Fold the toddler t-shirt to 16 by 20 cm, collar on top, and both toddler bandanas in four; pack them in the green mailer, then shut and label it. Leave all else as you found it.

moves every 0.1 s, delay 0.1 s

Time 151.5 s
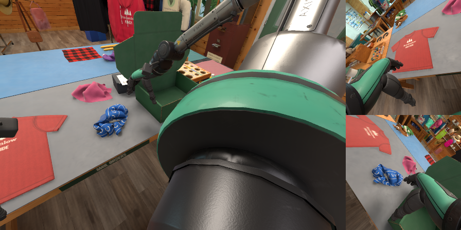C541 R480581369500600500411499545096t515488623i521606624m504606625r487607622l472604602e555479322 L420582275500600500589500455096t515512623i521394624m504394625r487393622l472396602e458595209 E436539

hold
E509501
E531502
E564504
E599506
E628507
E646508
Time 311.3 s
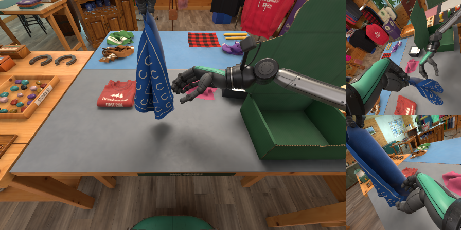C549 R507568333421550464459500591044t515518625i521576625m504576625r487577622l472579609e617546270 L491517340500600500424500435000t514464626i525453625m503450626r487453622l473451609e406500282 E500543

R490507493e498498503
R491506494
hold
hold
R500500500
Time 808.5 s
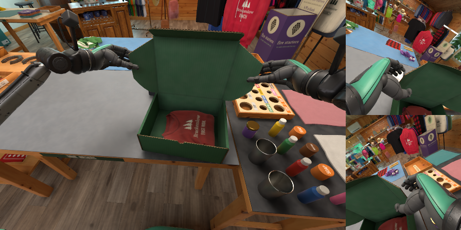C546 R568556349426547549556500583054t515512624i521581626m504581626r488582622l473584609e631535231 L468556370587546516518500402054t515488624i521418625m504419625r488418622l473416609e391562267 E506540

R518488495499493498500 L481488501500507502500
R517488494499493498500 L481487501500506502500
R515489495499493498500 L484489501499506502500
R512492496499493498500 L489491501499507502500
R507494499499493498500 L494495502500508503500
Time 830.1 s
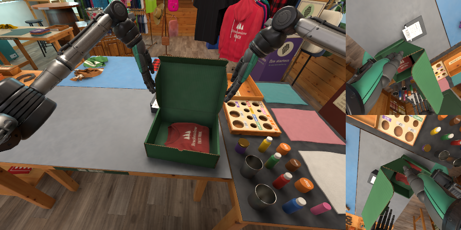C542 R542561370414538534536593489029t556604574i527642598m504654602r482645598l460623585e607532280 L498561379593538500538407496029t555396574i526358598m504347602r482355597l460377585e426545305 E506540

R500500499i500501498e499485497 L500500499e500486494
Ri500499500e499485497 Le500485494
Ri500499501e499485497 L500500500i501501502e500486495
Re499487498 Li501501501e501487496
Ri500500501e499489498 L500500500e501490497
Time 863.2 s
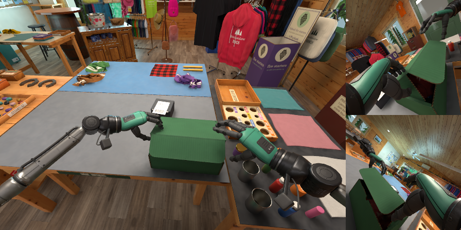C541 R541592322456572553455431556096t515487623i521604625m504607626r487607622l472604602e627557221 L484606345553584511429551452054t515487624i521418625m504419625r487419622l472417610e398581259 E506540

R476497498498504498500 L500499499495499502500
R475499500498503498500 L500499499495499503500
R473501501499502498500 L500498499496500503500i500501500
R474503503 L500498498496500502500
R475504506 L500499499497500501500
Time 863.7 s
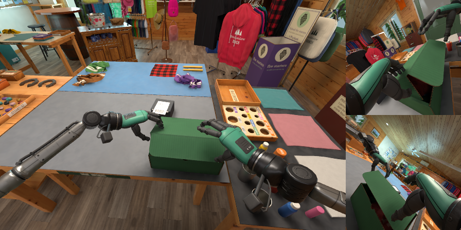C541 R530592322461574554456433560096t515487623i521604625m504607626r487607622l472604602e626558233 L484605345549587505427545448055t515488624i521417625m504419625r487418622l472417610e397579261 E506540

R476506509e490516524 Li500502500
R480508509e491512522
R490509506
R497509504 Li500503500
R501509503
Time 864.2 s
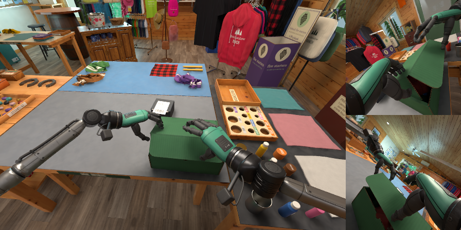C541 R521596326461574554456433560096t515487623i521604625m504607626r487607622l472604602e622564241 L484605344549587503427543447054t515488624i521418625m504419625r487418622l472417610e397578261 E506540

R501509504t500501500 Li500501500
R501509505 Li500499500
R500508506
R501508507
R501508507
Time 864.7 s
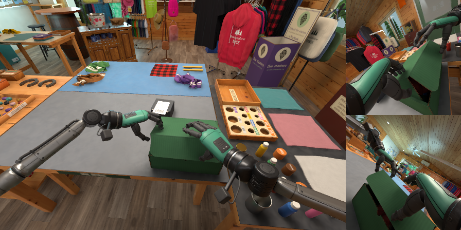C541 R521600329461574554456433560096t515488622i521604625m504607626r487607622l472604602e621567242 L484605345549587503427543447054t515488624i521419625m504419625r487418622l472417610e397578262 E506540

R501508507
R500507508
R501506509t500502500
R501506509
R501505509t499504501
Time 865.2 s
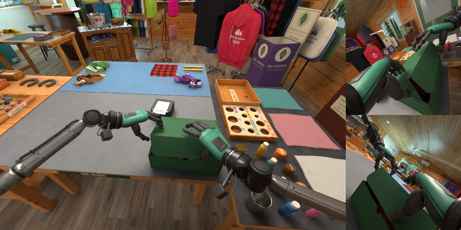C541 R522604333461574554456433560096t516489622i521604625m504607626r487607622l472604602e619569243 L484605345549587503427543447054t515488624i521419625m504419625r487418622l472417610e397578262 E506540

R500505510t499504501
R501504510
R501504510
R501503510t499501500
R501502509
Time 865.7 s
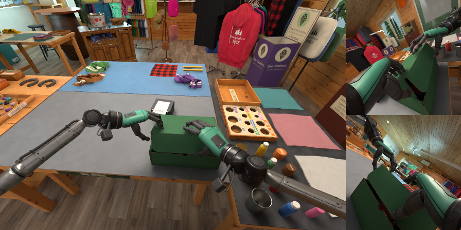C541 R522606337461574554456433560096t516492623i521604625m504607626r487607622l472604602e617570245 L484605345549587503427543447054t515488624i521418625m504419625r487418622l472417610e397578262 E506540

Rt498501500
R500500502500499500500
hold
hold
hold
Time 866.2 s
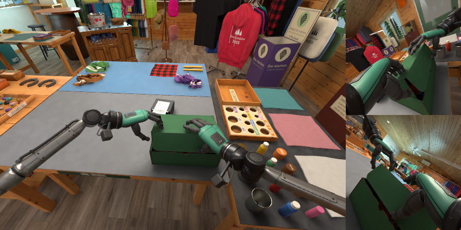C541 R523606339460575554455433560096t516491623i521604625m504607626r487607622l472604602e617570246 L484605345549587503427543447054t515488624i521419625m504419625r487418622l472417610e397578262 E506540

Li500501500
hold
hold
hold
Li501501500
hold
hold
hold
Li500501500
hold
hold
Li499501500
hold
hold
hold
hold
hold
hold
hold
hold
hold
hold
Li501501499
hold
hold
Li500501500
hold
Li500501501
hold
hold
Li499500500
hold
hold
hold
hold
hold
hold
hold
hold
Li501500500
hold
hold
hold
hold
hold
hold
hold
Li499500500
hold
hold
hold
hold
L500500500
hold
hold
Li501500500
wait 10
Li499500500
hold
hold
hold
hold
hold
Li501500500
hold
hold
R499500502499501499500 Lt500495500m500504500r500505500l500503500
R499501502497502498500e502489513 Lt500490500m500510500r500510500l500509500
R498502503495503497500 Lt500488500m500512500r500512500l500511500
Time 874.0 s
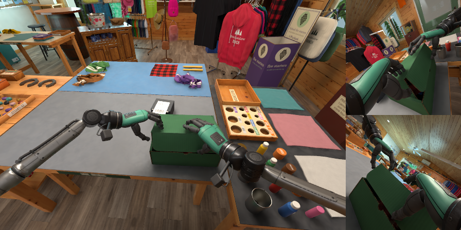C541 R522607339463577552455436562096t515491623i521604625m504607626r487607622l472604602e617568248 L484605345549587504427543447045t515481624i521418625m504424626r487425622l472423610e397578262 E506540

R499502504493504496500 Lt500489500m500499500r500512500l500510500
R498502503493504495500e501479522 Lt500490500r500513500l501511500
R498502502493503495500e500466531 Lt500496499i500504500m500504499r500497500l501498500
R494502502493502496500e496454540 L499493501500499501500m500506499
R497503503493503496500e491445543 L498486502500498502500t501496498i500506499m500508499r500497499l500496499
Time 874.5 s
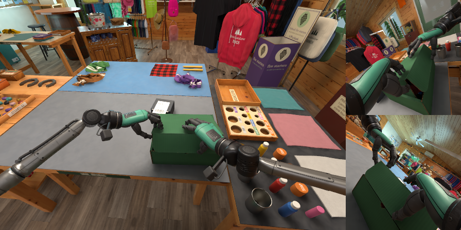C541 R521608340471584545455446571096t514491623i521604625m504607626r487607622l472604602e617555262 L484604345548587504427543447036t515475624i521421625m504427625r487430622l473428610e397578262 E506540

R500503503494503496500e485439542 L498478503500497502500t501496499m500505500r500501499l500501499
R503503503495503496500e479439538 L498474504500495502500t501495499i500504500
R505501503496503496500t500501500e480452527 L499475506500494503500t501495499i499503500m500503500l500502500
R504500503e489473513 L500480509501494504500t500494499i499504500m500503499l500502500
R502500501e496491504 L503488511501494504500t499504502i500500501m500502501r500501500
